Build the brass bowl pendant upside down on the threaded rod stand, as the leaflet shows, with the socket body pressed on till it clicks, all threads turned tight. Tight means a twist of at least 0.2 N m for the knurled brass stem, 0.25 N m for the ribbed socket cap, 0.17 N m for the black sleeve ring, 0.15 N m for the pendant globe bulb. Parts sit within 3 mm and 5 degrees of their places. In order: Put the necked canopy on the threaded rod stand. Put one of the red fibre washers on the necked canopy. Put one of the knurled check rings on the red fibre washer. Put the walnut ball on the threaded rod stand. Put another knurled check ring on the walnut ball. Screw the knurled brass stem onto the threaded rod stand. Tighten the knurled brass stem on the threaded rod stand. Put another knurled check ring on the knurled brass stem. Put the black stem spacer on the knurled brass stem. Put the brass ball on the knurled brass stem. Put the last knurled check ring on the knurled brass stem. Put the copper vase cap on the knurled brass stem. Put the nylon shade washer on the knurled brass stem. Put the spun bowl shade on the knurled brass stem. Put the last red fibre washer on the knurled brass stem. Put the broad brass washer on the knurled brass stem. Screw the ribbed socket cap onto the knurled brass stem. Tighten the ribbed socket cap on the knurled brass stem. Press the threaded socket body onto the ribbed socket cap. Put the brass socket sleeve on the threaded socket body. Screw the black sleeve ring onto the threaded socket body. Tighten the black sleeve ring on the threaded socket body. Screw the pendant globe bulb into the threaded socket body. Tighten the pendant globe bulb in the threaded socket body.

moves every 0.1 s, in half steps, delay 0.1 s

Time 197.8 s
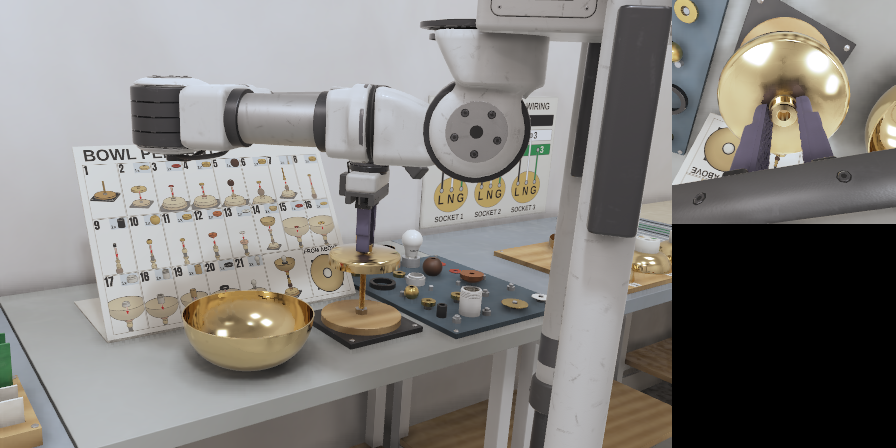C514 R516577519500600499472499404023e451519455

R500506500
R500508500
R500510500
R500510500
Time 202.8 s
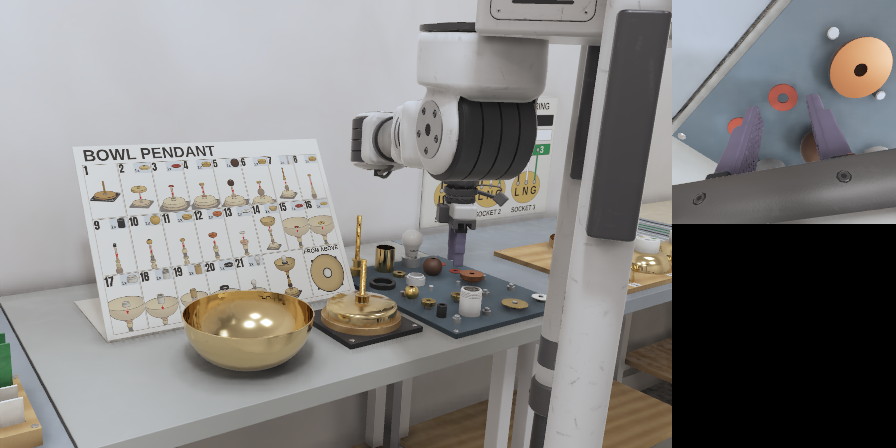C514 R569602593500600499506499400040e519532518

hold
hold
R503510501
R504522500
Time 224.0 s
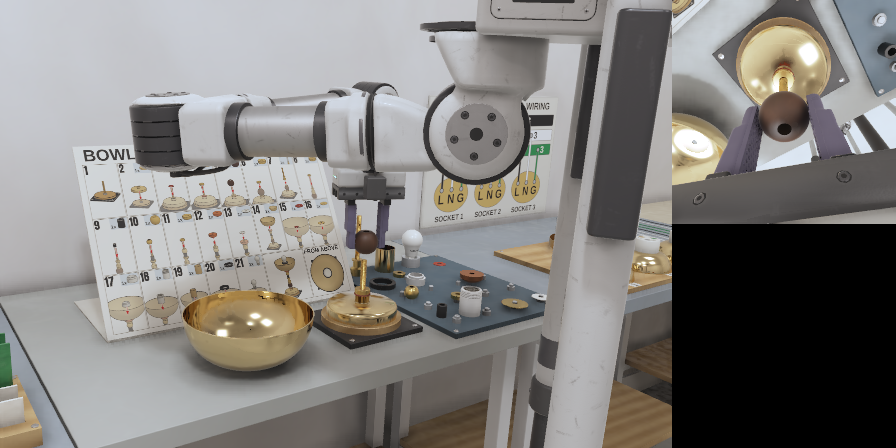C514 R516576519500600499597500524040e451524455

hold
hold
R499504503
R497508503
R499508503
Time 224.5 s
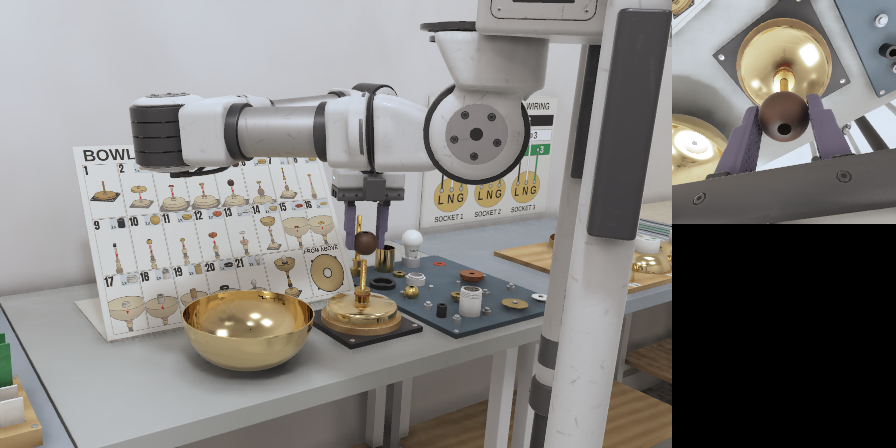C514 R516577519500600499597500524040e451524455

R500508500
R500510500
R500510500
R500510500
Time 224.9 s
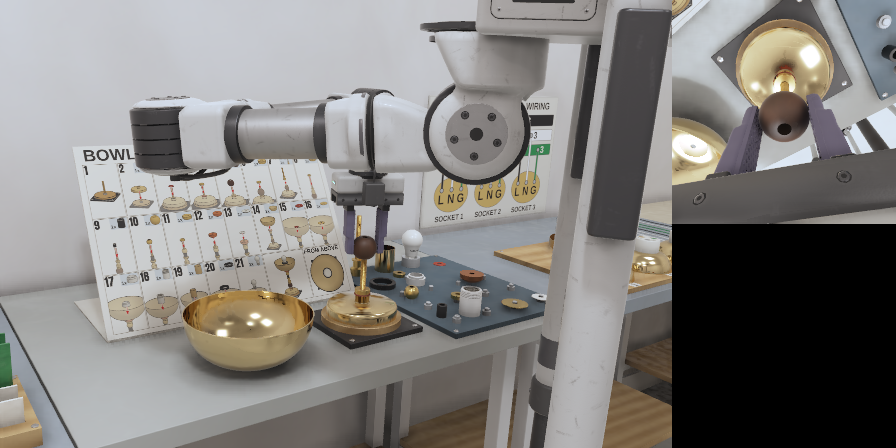C514 R515579519500600499597500524040e451525455

R500510500
R500510500
R500508500
hold
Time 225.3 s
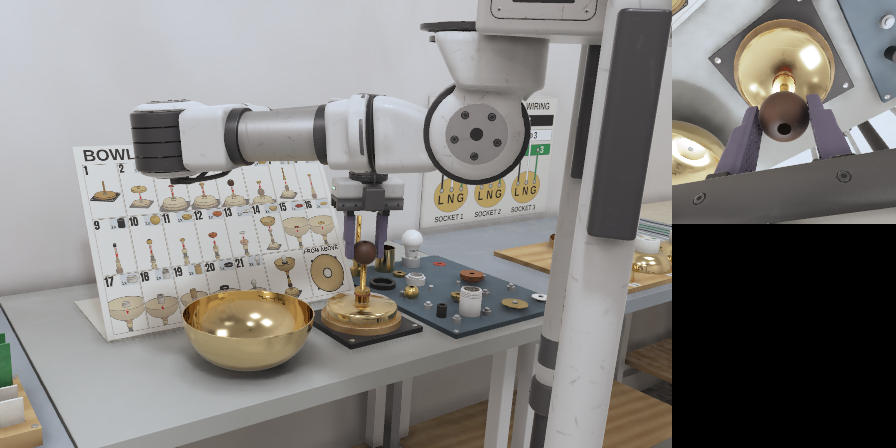C514 R516581519500600499597500524040e451526455

hold
hold
R500524500e501520497
R500546500498500501512
R501550502
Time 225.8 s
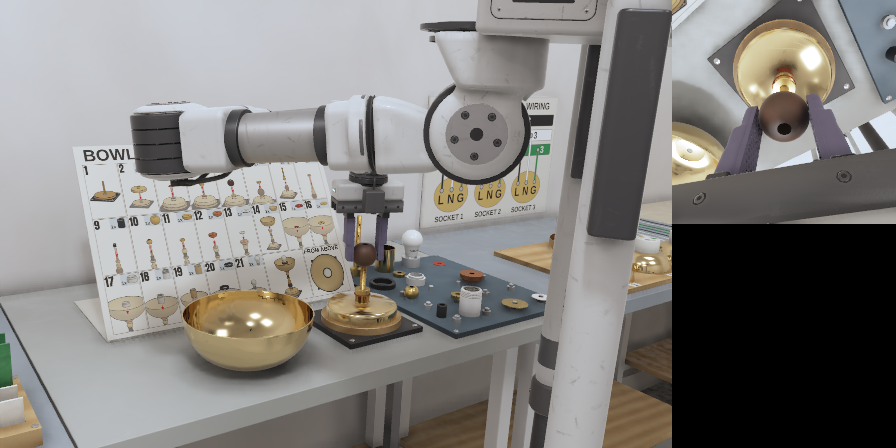C514 R516583519500600499597500524040e452528455

R501540502
R500524500
hold
hold
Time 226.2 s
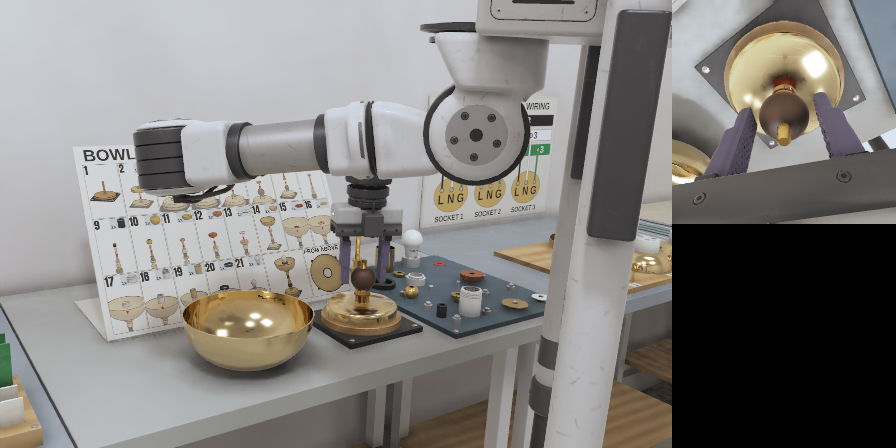C514 R516592519499600498597501524052e452532455

hold
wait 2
R500476500
R503450501500500500482
R511432506500496500500
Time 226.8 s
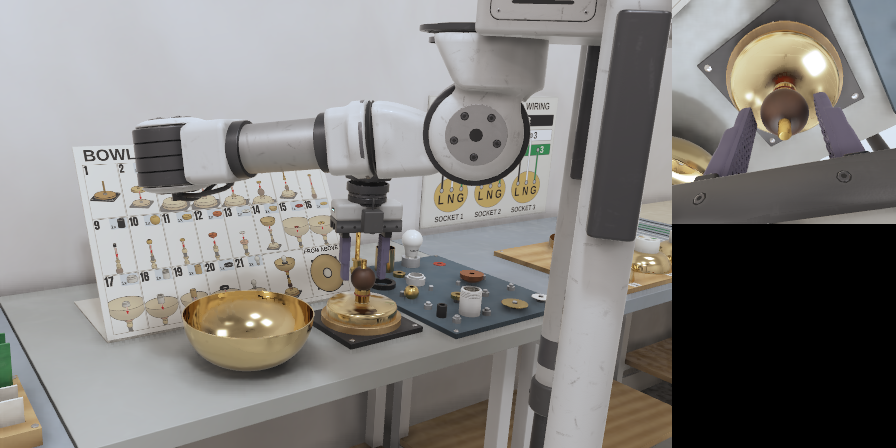C514 R516588519500600498597501524052e452531455

R524428513499490498500
R548456528499486498500
R572492542500482500500
R583518548500480500500e546512596
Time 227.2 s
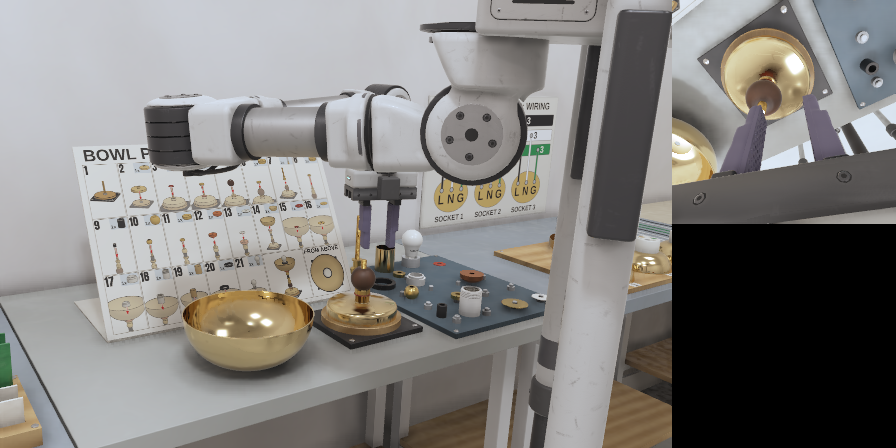C514 R523577524500600498595500532034e454525462

R583530548500480500500e549524588
R581536547500480500500
R578540546502480499500
R577542544502480499500
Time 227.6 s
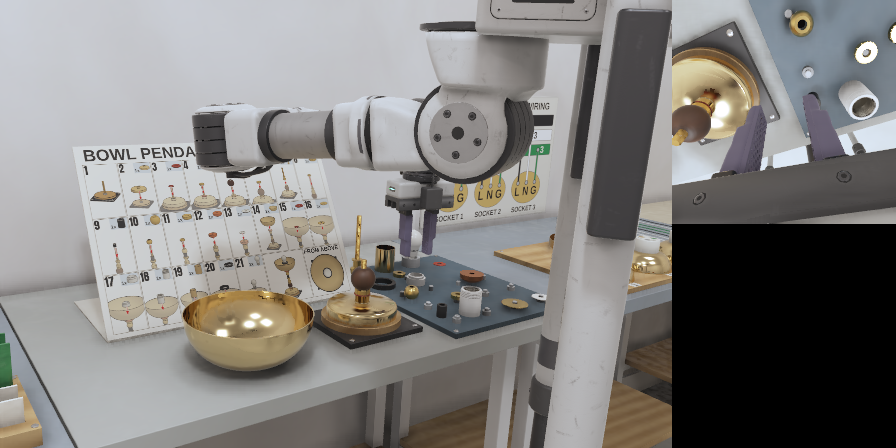C514 R541583534499600498589501546034e464528482

R576542542499480498500
R575544543501480497500
R566546538502482499500
R542544525500486500500
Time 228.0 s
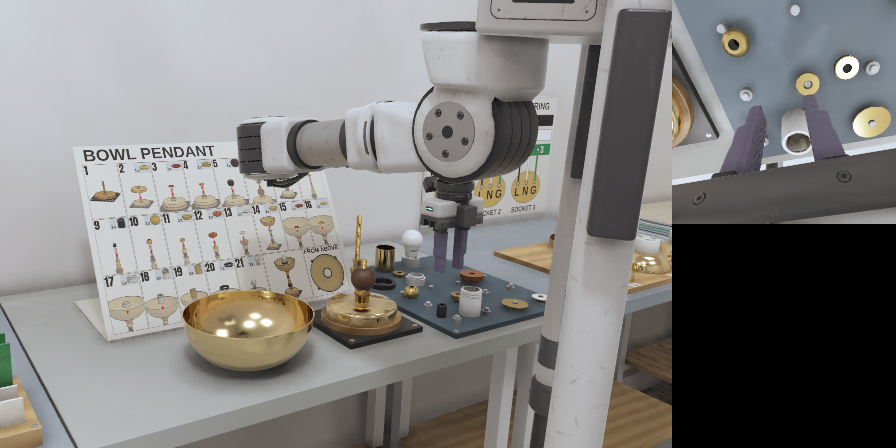C514 R558593543500600498581501559034e477533496

R523540512502490499500
R509524505
R501508502
hold
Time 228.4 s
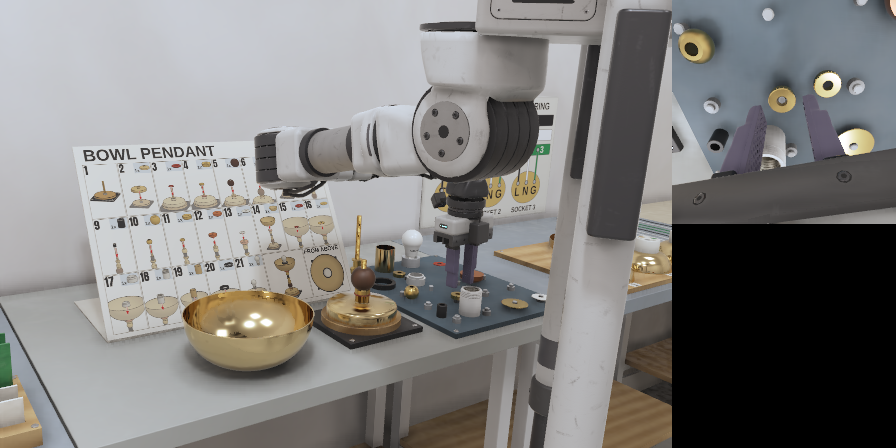C514 R562600546500600499577500564034e483537500

hold
R499510498
R497522497498500501500
R497526499
R500522500
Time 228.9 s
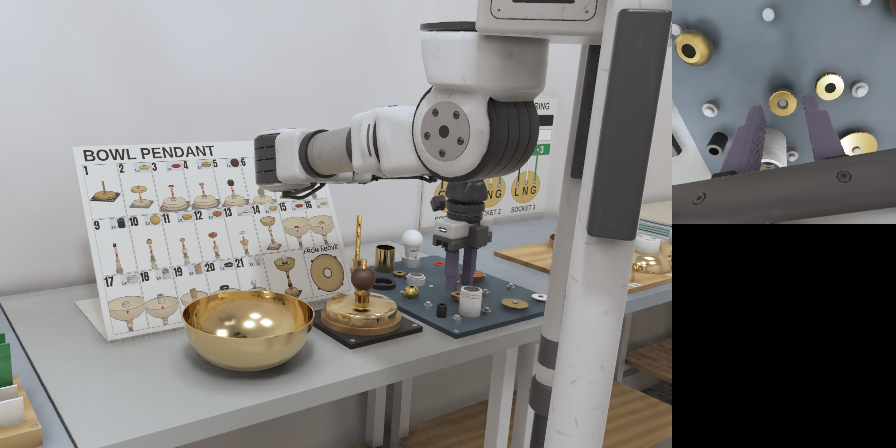C514 R561603546500600498577501564034e483539500

R500514500
R500504500
hold
R500500500500500500466
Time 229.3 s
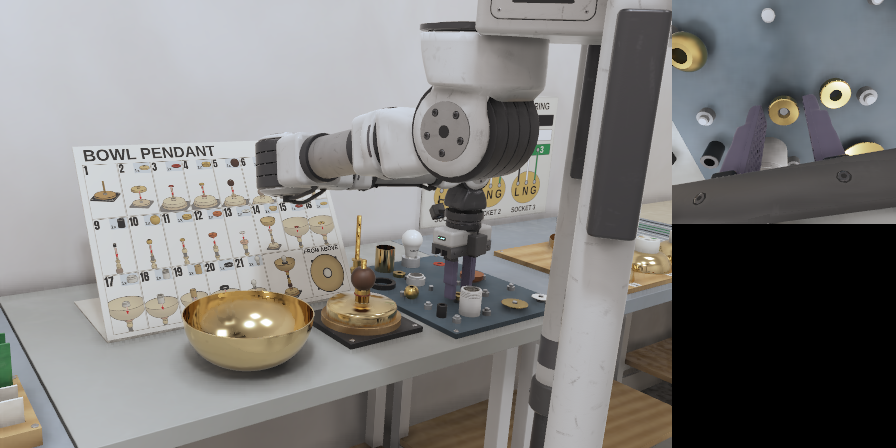C514 R562605546500600498577501564034e484540500

hold
hold
hold
hold
hold
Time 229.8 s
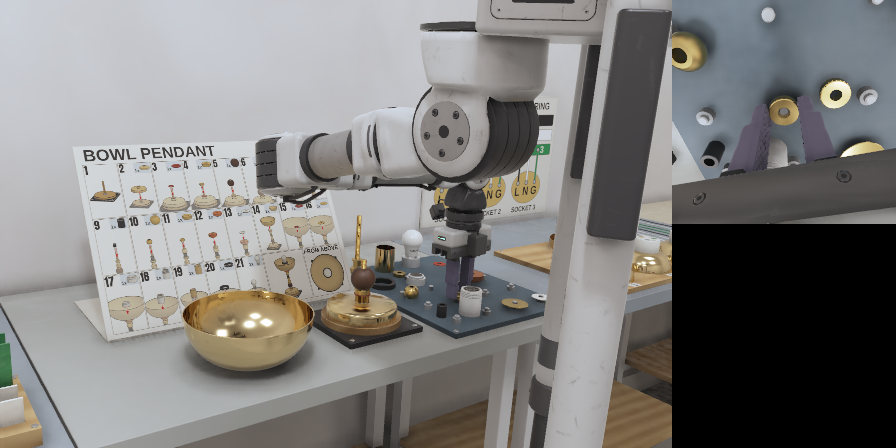C514 R562605546500600498577501564025e484540500

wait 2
R497480499
R491458495500498500500
R469444481500494500500
R446442468500490500500
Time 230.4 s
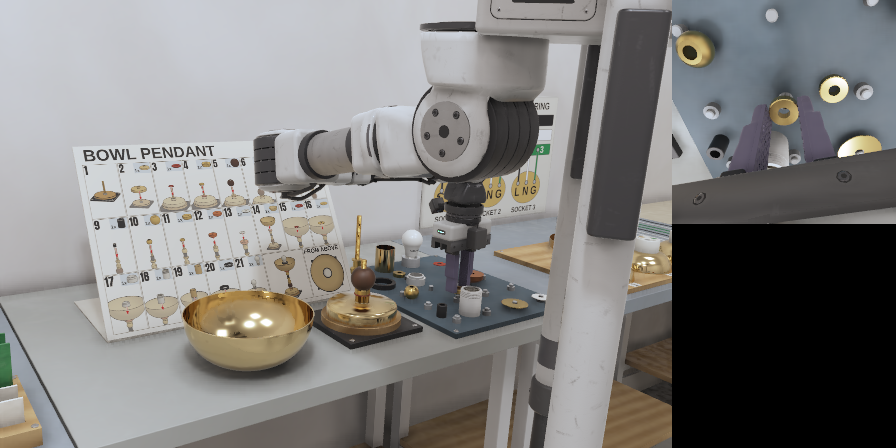C514 R561601545500600499577501564025e482538499

R429444460500488500500
R422450454500488500500
R419454453500488500500e439486429
R419454453498488501500
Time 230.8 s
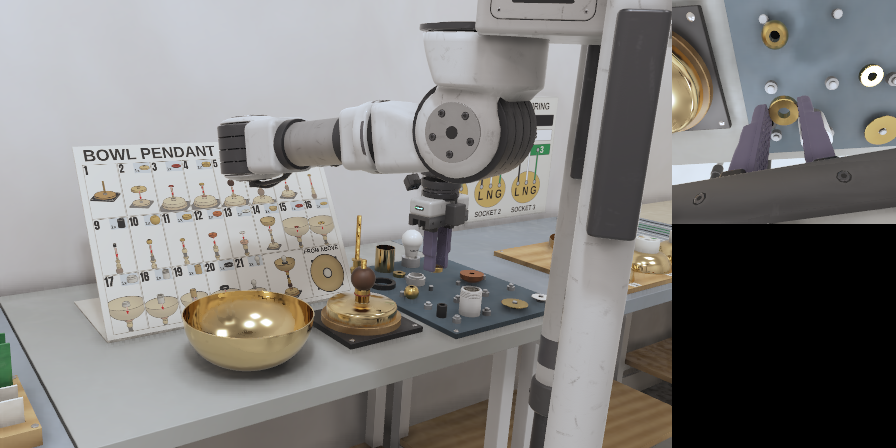C514 R547589537500600499571500570025e470532488

R421454453498488501500
R419456453499486503500
R419464453498488501500
R422476454498488501500
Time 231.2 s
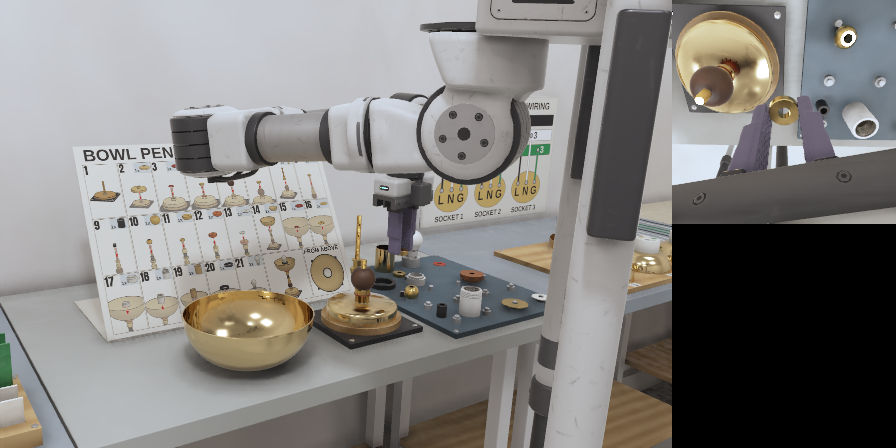C514 R527578526500600499563501578025e455527466

R440494466500490500500
R461510478500494500500
R482512489
hold
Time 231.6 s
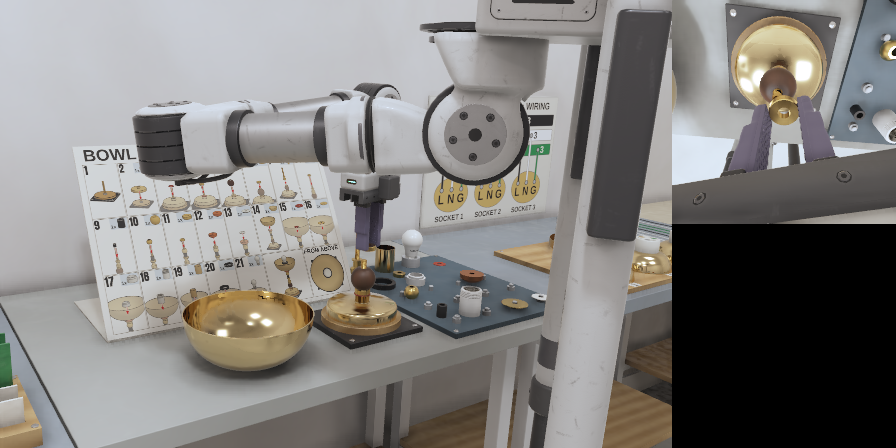C514 R516577519500600499559500581025e452527456

hold
hold
R501502502
R501504502500498500500
R501508502
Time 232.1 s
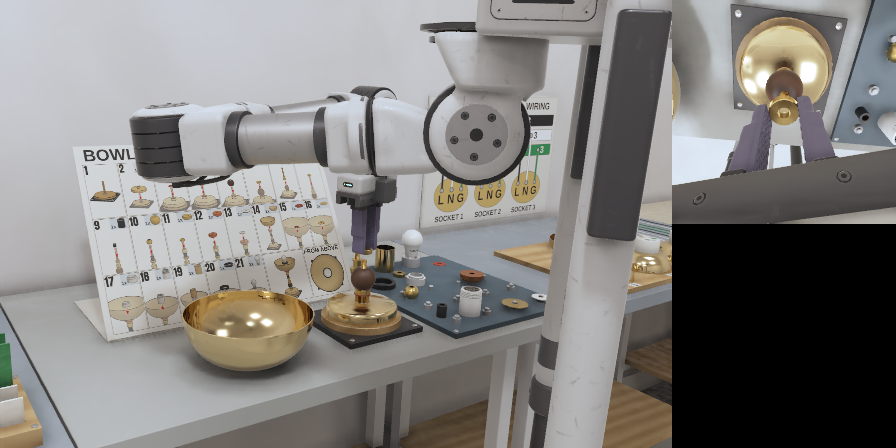C514 R516578519500600499559501581025e452527455

R500510500
R500510500
R500510500
R500510500
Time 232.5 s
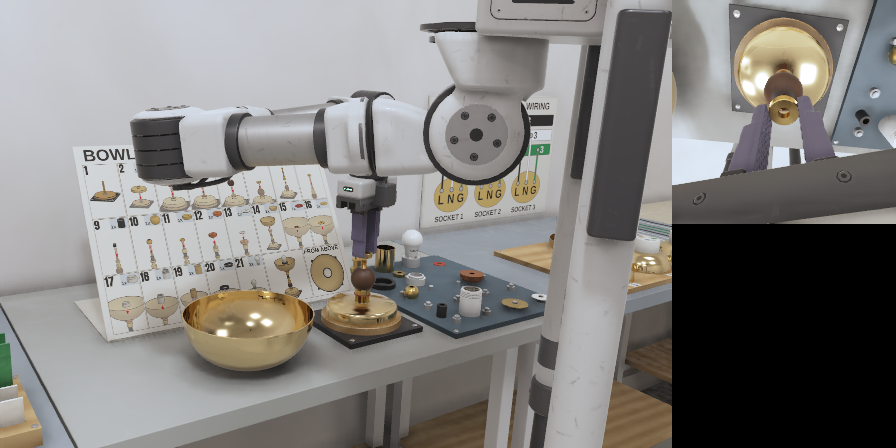C514 R516580519500600499558501582025e452529455

R500510500
R500510500
R500512500
R500512500
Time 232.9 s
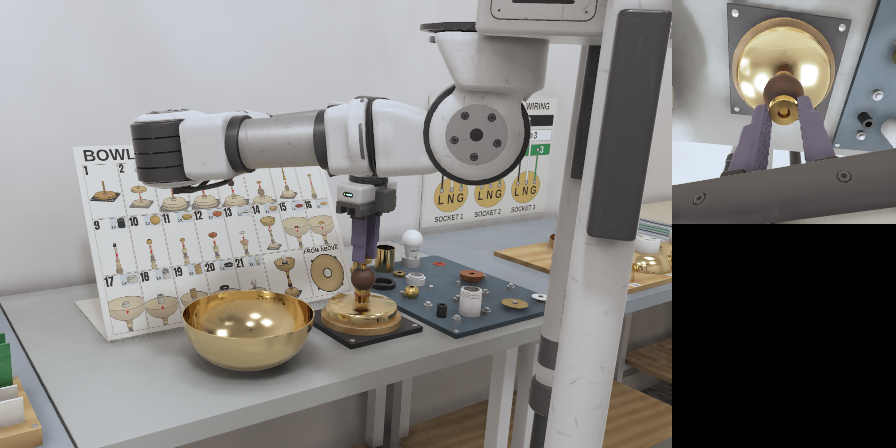C514 R516582519500600499558501582025e452529455

R500510500
R500508500
hold
hold
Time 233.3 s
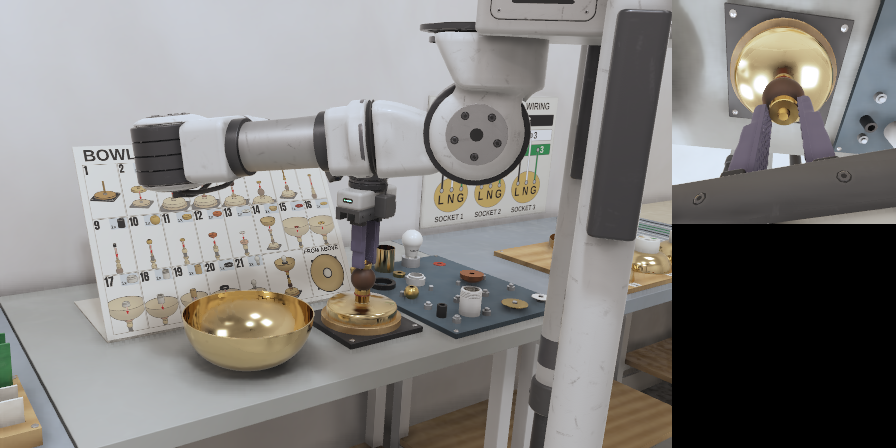C514 R516584519500600499558501582025e452530454

hold
R500500500501500502511
hold
R500500500500500500500
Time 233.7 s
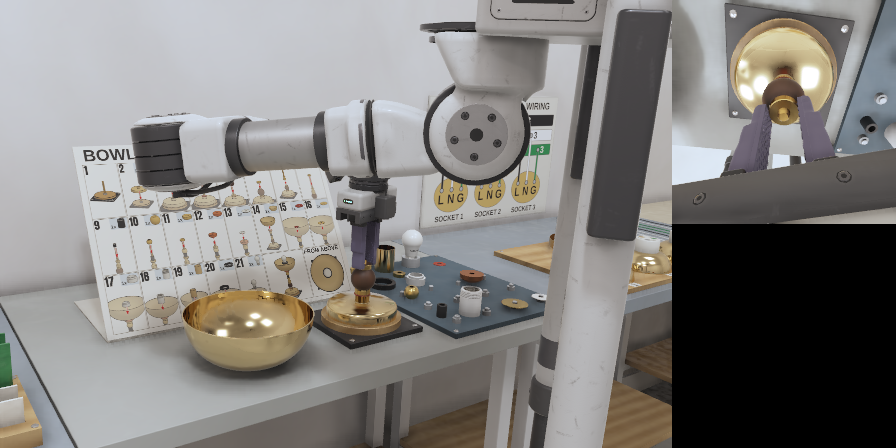C514 R516584519499600499558501582025e452530454

hold
hold
hold
R501488502500502500500
R499470503500506500500e500490504
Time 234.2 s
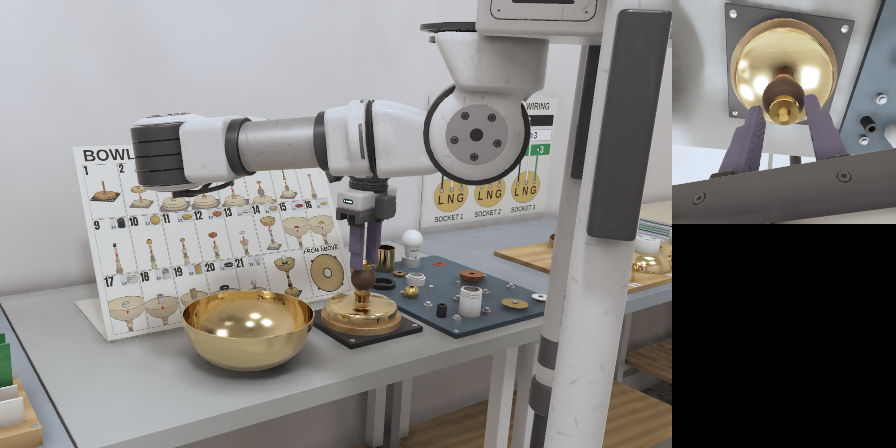C514 R516584519500600499558501582036e452530454

R500460509500514500486e500484509
R499462518500526500500e504482518
R500470529498536501500
R501478535500538500500
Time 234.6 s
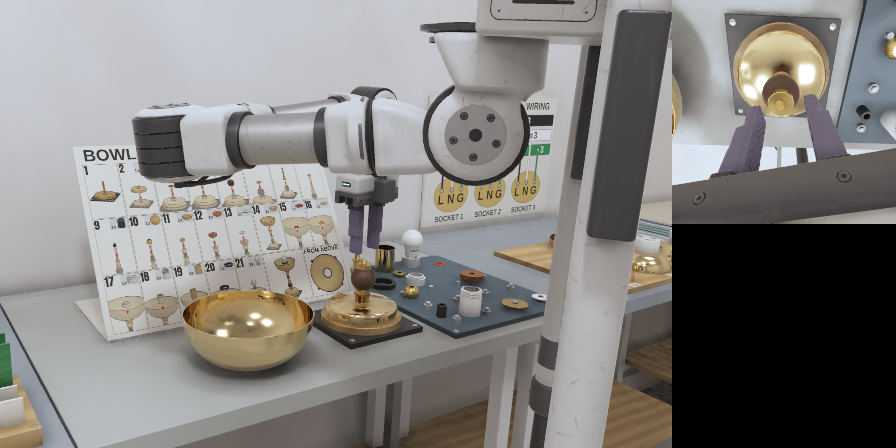C514 R516577521500600499567501575036e452527457

R500484539500536500500
R499486542500536500500
R499486542500538500500
R501486541500538500500
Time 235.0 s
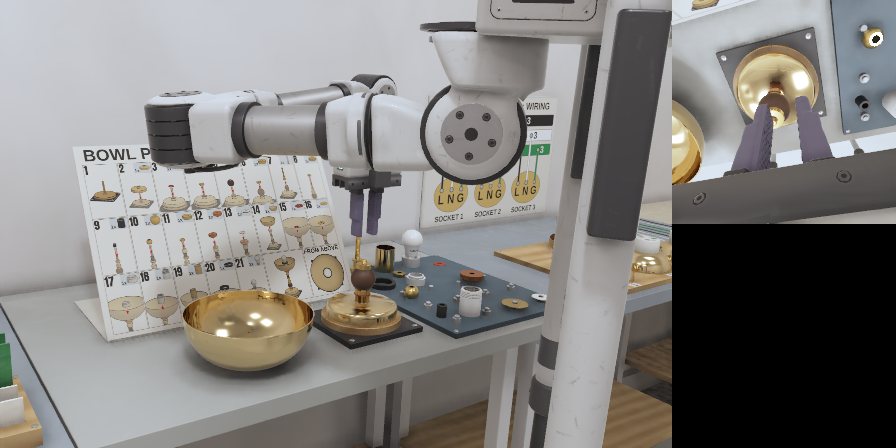C514 R516573530500600499585501553022e454524464

R501486541500536500500
R499488542500536500500
R499488542502536499500e516498530
R501486541502536499500e516498530
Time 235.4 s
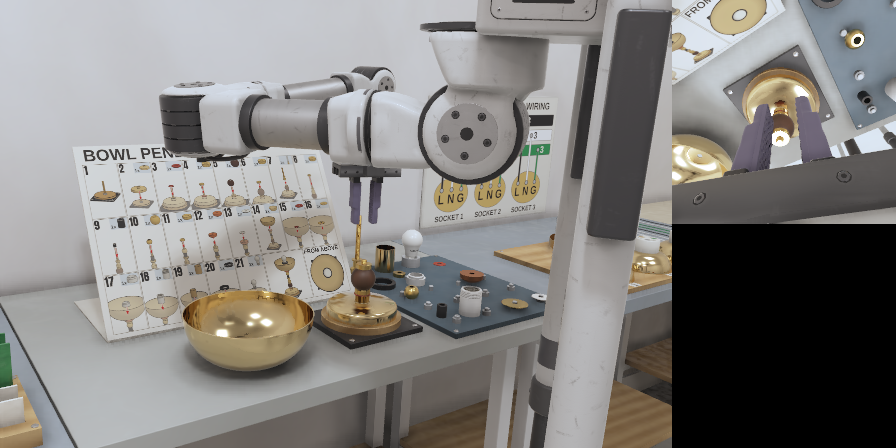C514 R516570540500600498597501524022e458521472

R501486541500538500500
R499486542500538500500
R499486542500536500500
R501488541500536500500
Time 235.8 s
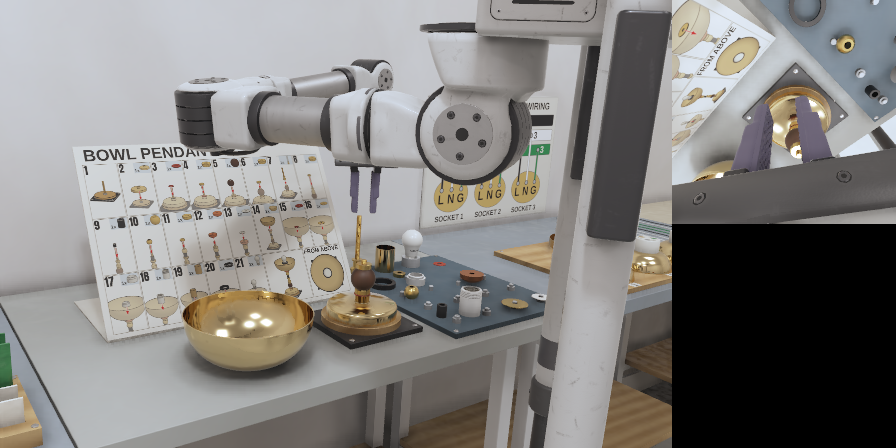C514 R516566549500600498600500496022e461519479

R499486542502536499500
R499486542502536499500
R499486542500538500500
R501486541500538500500
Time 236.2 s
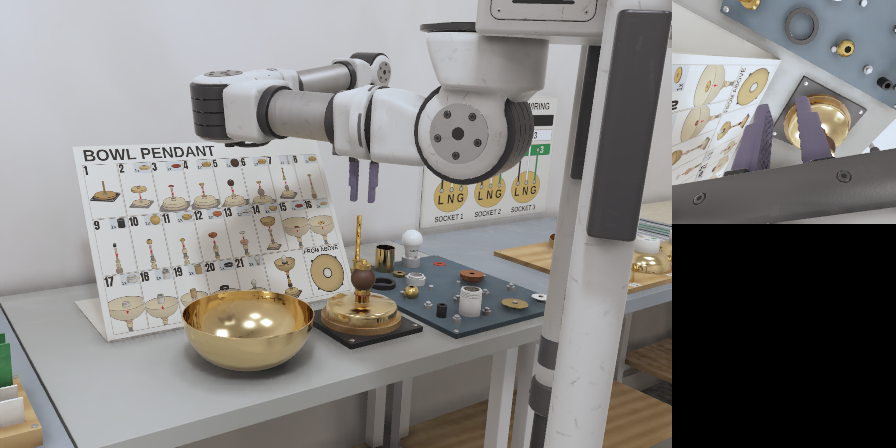C514 R516564557500600499596499472022e464517483

R501486541500536500500
R499488542500536500500
R499488542502536499500
R501486541503538501500
